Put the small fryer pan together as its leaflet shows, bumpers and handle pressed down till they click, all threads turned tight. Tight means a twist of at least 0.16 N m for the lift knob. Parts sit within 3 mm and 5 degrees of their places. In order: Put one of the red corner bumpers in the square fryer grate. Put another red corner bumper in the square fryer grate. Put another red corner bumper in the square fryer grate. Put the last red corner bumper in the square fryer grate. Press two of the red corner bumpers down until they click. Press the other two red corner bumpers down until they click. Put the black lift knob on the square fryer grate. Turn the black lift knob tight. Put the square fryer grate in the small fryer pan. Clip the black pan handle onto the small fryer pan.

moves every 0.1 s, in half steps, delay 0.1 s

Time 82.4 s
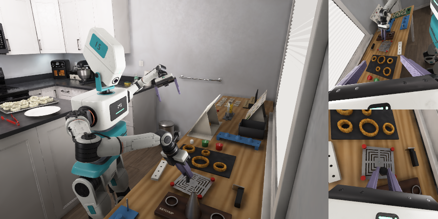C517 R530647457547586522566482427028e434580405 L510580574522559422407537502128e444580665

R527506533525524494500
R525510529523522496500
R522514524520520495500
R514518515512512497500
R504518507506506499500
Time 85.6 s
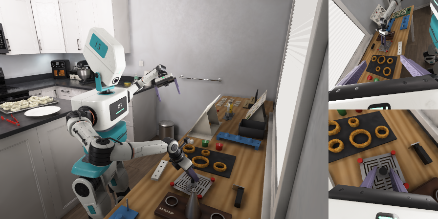C517 R538658466546585526549500413048e444586411 L510580574522559422407537502128e444580665

R497504499482492527500
R499504498482492527500
R499504498482492527500
R497504499483492526500
R499502498482492525500
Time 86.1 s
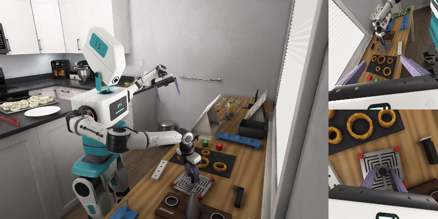C517 R538659466520597514556500417048e458582424 L510580574522559422407537502128e444579665

R498502497481492523500
R499500498485494518500
R499500498489496513500
hold
hold
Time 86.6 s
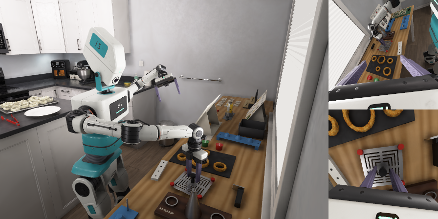C517 R537660466500600501561500421048e467582440 L510580574522559422407537502128e444579665

hold
R500500500500500500460
R501500502500500500460
R501500502500500500460
hold
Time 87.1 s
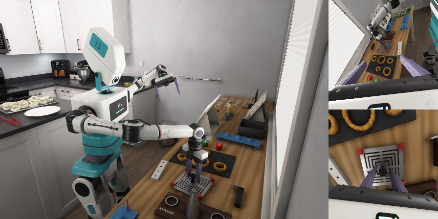C517 R537660466499600500562500421048e467582441 L510580574522559422407537502128e444579665

R501500497499500498471
hold
R502502499500522500500
R500504500500564500500
R500504500499594498500
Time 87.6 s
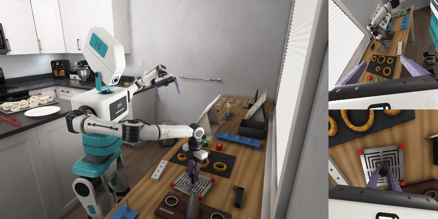C517 R537660466499600500556500417028e467582441 L510580574522559422407537502128e444579665

R500506500499604498500
R500508500498604501500
R500508500498604501500
R500508500497604499500
R500508500497604499500
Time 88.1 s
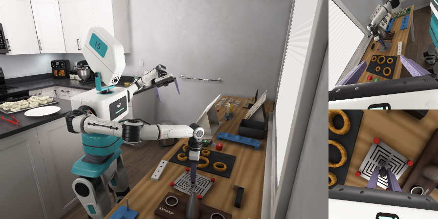C517 R537660465500600500467500405028e467581441 L510580574522559422407537502128e444579665

R499508503498606501500e503494505 Le499500498
R499508503500606500500e503492505
R499508503500604500500
R501508502500604500500
R501506502500604500500
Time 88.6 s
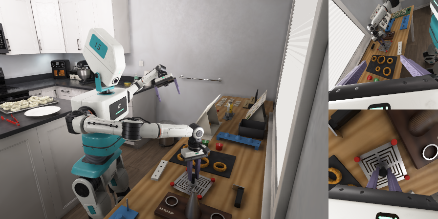C517 R537660465500600500403500475028e467579441 L510580574522559422407537502128e444580664

R501506502500604500500
R501504502500604500500
R501502502500604500500
R501500502500582500512
R501500502500540500500
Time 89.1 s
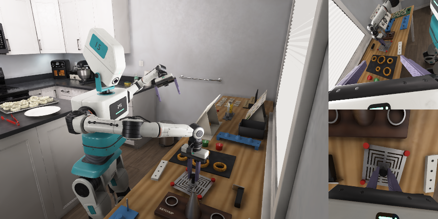C517 R537660465500600500419500558028e468578441 L510580574522559422407537502128e444580665

hold
hold
hold
hold
R500500500500476500500
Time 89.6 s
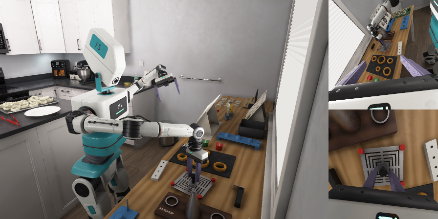C517 R537660466500600500438500578040e468578442 L510580574522559422407537502128e444580664

R500500500500432500500
R499502498500402500500
R499502498500392500500
R500500500500390500500
R498500501500390500500
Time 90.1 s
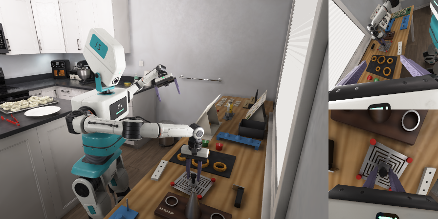C517 R537660466500600500403500525040e468579441 L510580574522559422407537502128e444580664

R500500500500392500500
R500500500500392500500
R500500500500392500500
R500500500500390500500
R500500500501390502500
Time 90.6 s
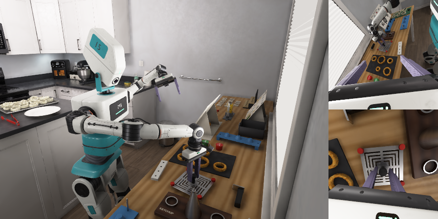C517 R537660466500600500428500430040e467581440 L510580574522559422407537502128e444580664

R500500500501392502500
R500500500500392500500
R500500500500392500500
R500502500500390500500e500498500
R500502500500390500500
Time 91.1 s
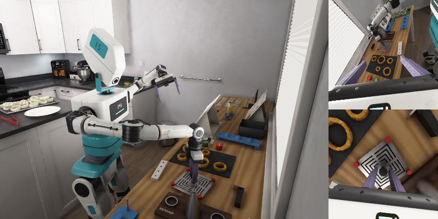C517 R537660466500600500523500403040e467582440 L510580574522559422407537502128e444580664

R500500500501392502500
R500500500501392502500
R501500502501390502500
R500500500500390500500
R500500500500392500500
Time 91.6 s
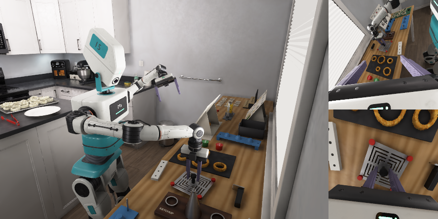C517 R537660466499600500595500470040e467582441 L510580574522559422407537502128e444580665

R499500498501392502500
R500500500501392502500
R501500502500392500500
R500500500500390500500
R500500500501390502500
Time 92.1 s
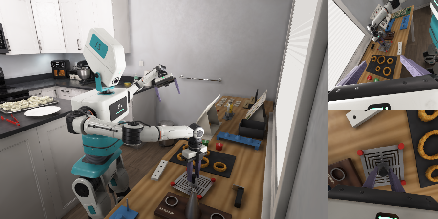C517 R537660466500600500576500565040e467583440 L510580574522559422407537502128e444580665

R500500500501392502500
R500500500500392500500
R500500500500416500500
R500500500500458500500
hold
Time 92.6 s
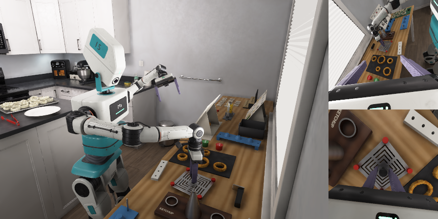C517 R537660466500600500490500599040e467584440 L510580574522559422407537502128e444580665

hold
R500500500500502500460
hold
hold
hold
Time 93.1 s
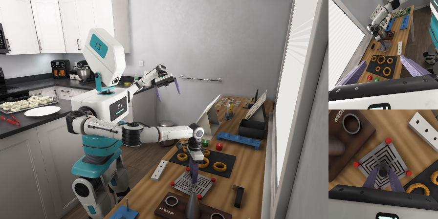C517 R537660466500600500485500599040e467584440 L510580574522559422407537502128e444580665

hold
hold
R500500500500506500500
R500502500500544500500
R500504500500586500500
R500506500498606501500e503492505
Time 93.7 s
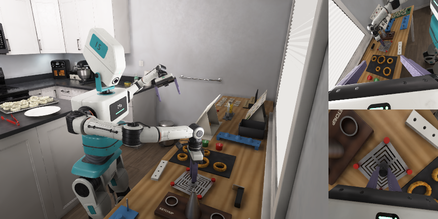C517 R537660466500600500499500600028e467584440 L510580574522559422407537502128e444580665

R502506499498610501500
R502508499497610499500
R499508498497608499500
R499508498498608501500
R499508498500610500500
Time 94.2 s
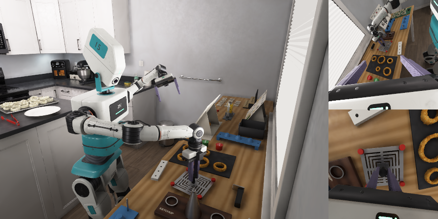C517 R537660466500600500584500554028e467583440 L510580574522559422407537502128e444580664

R499508498500610500500
R499508498500608500500
R499508498500608500500
R498508497500610500500
R496508498498610501500
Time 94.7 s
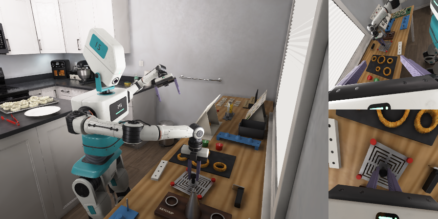C517 R537660466500600500590500456028e468583441 L510580574522559422407537502128e444580664

R496508498498610501500
R497508499498608501500
R497508499498608501500
R497508499497610499500
R497508499497610499500
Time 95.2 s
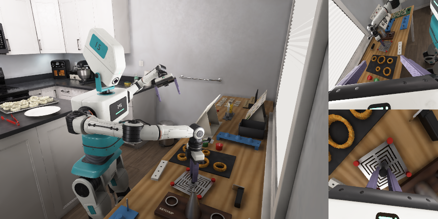C517 R537660466500600500519500402028e468582441 L510580574522559422407537502128e444580664

R497508499498608501500
R497508499498608501500
R498508501498610501500e500494504
R498508501498610501500e501492506
R498508501498608501500e500496504
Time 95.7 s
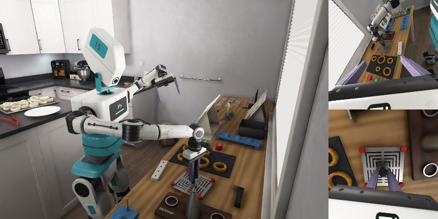C517 R537660465500600500419500442028e467581441 L510580574522559422407537502128e444580665

R498508501500608500500e505496504
R499506503500608500500
R499504503500608500500
R499502503500610500500
R501500502500602500512
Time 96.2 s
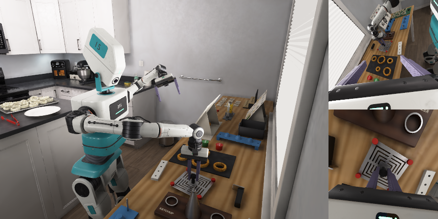C517 R537660465500600500408500539028e468579441 L510580574522559422407537502128e444580665

R501500502500564500500
hold
hold
R500500500500492500500
R500500500500454500500
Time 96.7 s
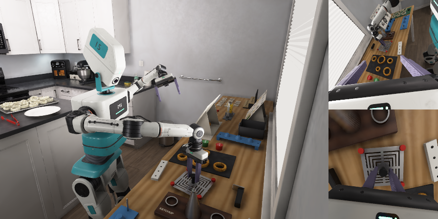C517 R537660466500600500437500578040e468578442 L510580574522559422407537502128e444580665

R500500500500414500500
R499500498500394500500
R499500498501392502500
R500502500501392502500
R500502500500390500500
